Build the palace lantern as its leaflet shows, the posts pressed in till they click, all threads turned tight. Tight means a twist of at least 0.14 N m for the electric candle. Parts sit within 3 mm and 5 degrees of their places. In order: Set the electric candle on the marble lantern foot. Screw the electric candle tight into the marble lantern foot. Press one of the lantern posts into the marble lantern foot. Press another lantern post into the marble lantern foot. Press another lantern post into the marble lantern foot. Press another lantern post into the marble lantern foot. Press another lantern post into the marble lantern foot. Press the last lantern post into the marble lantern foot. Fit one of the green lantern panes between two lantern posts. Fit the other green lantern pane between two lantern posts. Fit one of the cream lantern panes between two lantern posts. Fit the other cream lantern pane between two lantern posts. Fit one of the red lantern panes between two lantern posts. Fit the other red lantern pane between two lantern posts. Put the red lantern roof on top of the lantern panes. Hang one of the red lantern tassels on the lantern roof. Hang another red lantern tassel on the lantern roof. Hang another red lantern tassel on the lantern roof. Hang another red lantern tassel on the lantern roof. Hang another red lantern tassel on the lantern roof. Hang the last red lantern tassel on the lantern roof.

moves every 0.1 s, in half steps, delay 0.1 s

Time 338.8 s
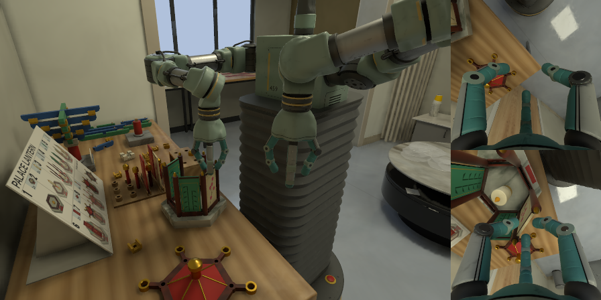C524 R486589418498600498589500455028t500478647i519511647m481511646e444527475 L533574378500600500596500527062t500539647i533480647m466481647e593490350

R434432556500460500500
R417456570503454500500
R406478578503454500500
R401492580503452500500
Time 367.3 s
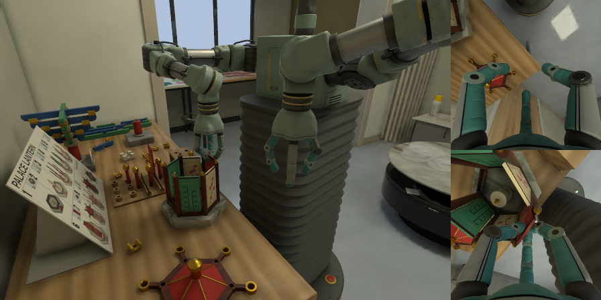C524 R484592435499600499585501553000t500491645i505506645m496506645e439519487 L534574378500600500596500527062t500539647i533480647m466481647e593490350

hold
hold
hold
hold
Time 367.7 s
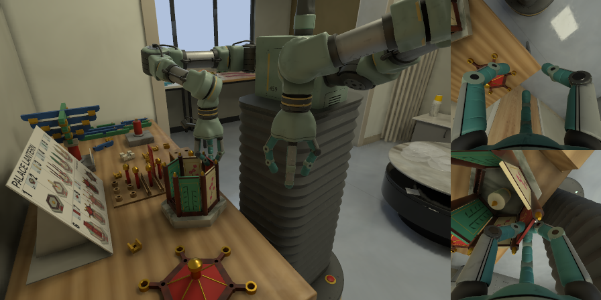C524 R484595435500600500585500553000t500491645i505506645m496506645e439521487 L533574378500600500596500527062t500539647i533480647m466481647e593490350

hold
Rt500515492i482488487m518488487
Rt500501500i499500500m501500500
Rt500499500i501501500m499501500
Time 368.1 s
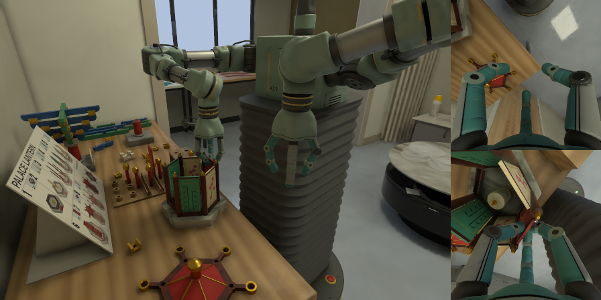C524 R484595435500600500585500553001t500491646i506506645m496506645e439521487 L533574378500600500596500527062t500539647i533480647m466481647e593490350

Rt500498499i502501499m498501499
Rt500497499i502501499m498501499
Rt500495500i505502500m495502500
Rt500494501i506501501m494501501
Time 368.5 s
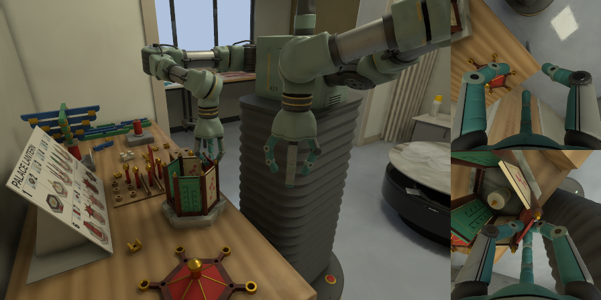C524 R484595435500600500585500553008t500487645i508508645m493508645e439521487 L533574378500600500596500527062t500539647i533480647m466481647e593490350

Rt500497501m494501501
Ri503500501m495500501
hold
Ri502500500
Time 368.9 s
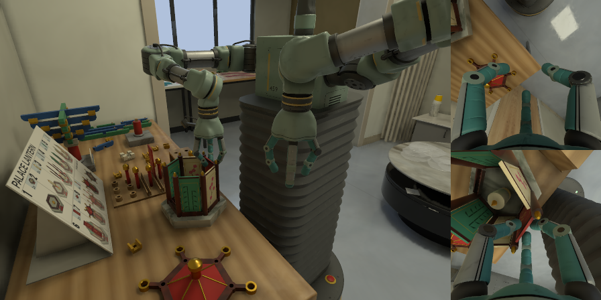C524 R484595435500600500585500553017t500483646i514508646m486509646e439521487 L533574378500600500596500527062t500539647i533480647m466481647e593490350

hold
hold
R500492503t500495500i504503500m496502500
R500484503
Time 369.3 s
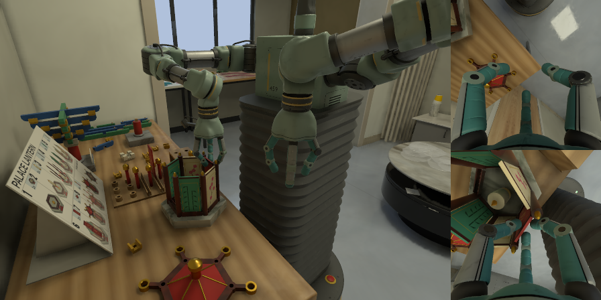C524 R484595435500600500585500553019t500483646i515508646m485509647e439521487 L533574378500600500596500527062t500539647i533480647m466481647e593490350

R500462503m496502500
R500442503500496500500
R493430504501478499500
R484434507503456500500
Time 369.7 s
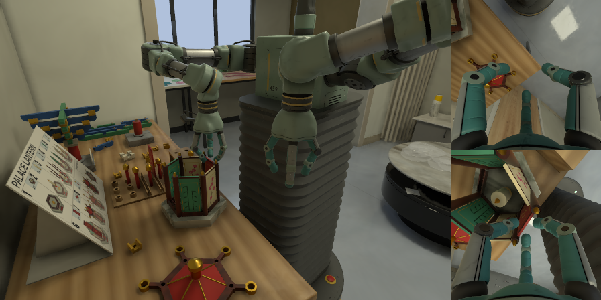C524 R484589435500600499584501554028t500478646i519511646m481511647e439518487 L533574378500600500596500527062t500539647i533480647m466481647e593490350

R470452513504434499500
R459472519504420499500
R451488521504414499500
R448496524504412499500
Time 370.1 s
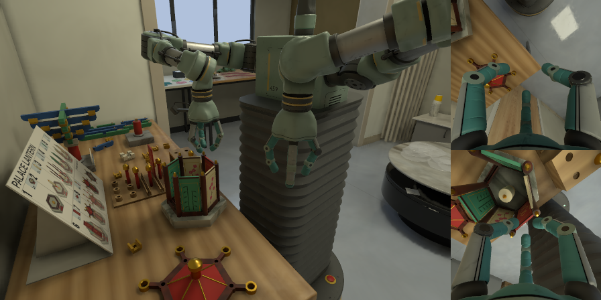C524 R480582437500600502561499579028t500478646i519511646m481511647e439510490 L533574378500600500596500527062t500539647i533480647m466481647e593490350

R448498524504410499500
R449502523506412497500
R459516519506422497500
R470528513503436497500
